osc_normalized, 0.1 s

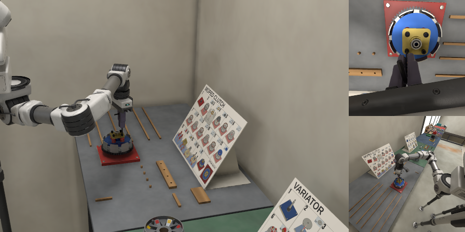R 643 10 151, 0 0 -100, -25 97 0, 4. Base. Camera 347 -1602 903, 28 87 -40, 95 -30 3

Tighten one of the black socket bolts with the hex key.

[-0.001, 0.000, -0.003, -0.001, -0.001, 0.009, 1.00, 0.000, 0.000, 0.000]
